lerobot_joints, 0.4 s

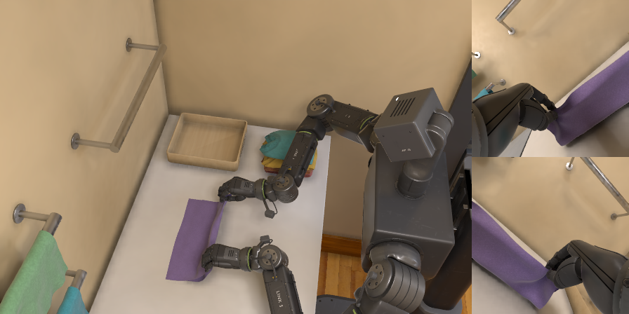R joints 55 50 -91 124 -19 -75 96, 519 -142 874, 58 0 -82, 82 0 58, 0, tips 9 42 100, 17 46 105, 3 49 106, -10 43 100, -23 43 92. L joints 27 31 -59 120 -26 -74 70, 518 73 875, 57 -1 -82, -82 0 -57, 0, tips 16 -41 102, 19 -50 106, 3 -39 103, -10 -43 100, -23 -41 92. Torso joints 695. Base. Camera 302 765 2121, 13 -65 -75, -98 -20 0
{"right_j1.pos": 55.3, "right_j2.pos": 50.2, "right_j3.pos": -91.2, "right_j4.pos": 123.9, "right_j5.pos": -18.7, "right_j6.pos": -74.5, "right_j7.pos": 95.9, "right_grip.pos": 0, "right_thumb_x.pos": 8.9, "right_thumb_y.pos": 42.5, "right_thumb_z.pos": 100.5, "right_index_x.pos": 16.6, "right_index_y.pos": 46.0, "right_index_z.pos": 104.7, "right_middle_x.pos": 2.9, "right_middle_y.pos": 49.1, "right_middle_z.pos": 105.8, "right_ring_x.pos": -10.3, "right_ring_y.pos": 42.6, "right_ring_z.pos": 100.2, "right_little_x.pos": -23.2, "right_little_y.pos": 42.9, "right_little_z.pos": 91.7, "left_j1.pos": 27.0, "left_j2.pos": 30.9, "left_j3.pos": -59.4, "left_j4.pos": 120.2, "left_j5.pos": -26.1, "left_j6.pos": -73.6, "left_j7.pos": 69.5, "left_grip.pos": 0, "left_thumb_x.pos": 15.7, "left_thumb_y.pos": -41.2, "left_thumb_z.pos": 101.7, "left_index_x.pos": 18.8, "left_index_y.pos": -49.8, "left_index_z.pos": 106.4, "left_middle_x.pos": 2.7, "left_middle_y.pos": -38.8, "left_middle_z.pos": 102.7, "left_ring_x.pos": -10.3, "left_ring_y.pos": -43.1, "left_ring_z.pos": 100.1, "left_little_x.pos": -23.2, "left_little_y.pos": -40.7, "left_little_z.pos": 92.0, "t1.pos": 695.4, "forward.pos": 0.0, "left.pos": 0.0, "turn_left.pos": 0.0}

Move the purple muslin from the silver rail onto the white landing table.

{"right_j1.pos": 44.3, "right_j2.pos": 50.8, "right_j3.pos": -90.6, "right_j4.pos": 126.2, "right_j5.pos": -32.1, "right_j6.pos": -77.5, "right_j7.pos": 97.7, "right_grip.pos": 0, "right_thumb_x.pos": 16.7, "right_thumb_y.pos": 62.7, "right_thumb_z.pos": 88.1, "right_index_x.pos": 16.7, "right_index_y.pos": 30.2, "right_index_z.pos": 97.5, "right_middle_x.pos": 3.4, "right_middle_y.pos": 39.4, "right_middle_z.pos": 101.3, "right_ring_x.pos": -10.3, "right_ring_y.pos": 43.2, "right_ring_z.pos": 100.6, "right_little_x.pos": -23.1, "right_little_y.pos": 43.3, "right_little_z.pos": 91.7, "left_j1.pos": 13.4, "left_j2.pos": 29.5, "left_j3.pos": -56.4, "left_j4.pos": 122.2, "left_j5.pos": -39.9, "left_j6.pos": -68.8, "left_j7.pos": 69.9, "left_grip.pos": 0, "left_thumb_x.pos": 17.3, "left_thumb_y.pos": -64.2, "left_thumb_z.pos": 87.3, "left_index_x.pos": 16.2, "left_index_y.pos": -28.2, "left_index_z.pos": 96.7, "left_middle_x.pos": 3.6, "left_middle_y.pos": -35.8, "left_middle_z.pos": 100.7, "left_ring_x.pos": -10.3, "left_ring_y.pos": -43.0, "left_ring_z.pos": 100.1, "left_little_x.pos": -23.1, "left_little_y.pos": -40.6, "left_little_z.pos": 92.0, "t1.pos": 695.8, "forward.pos": -0.1, "left.pos": 0.0, "turn_left.pos": 0.0}
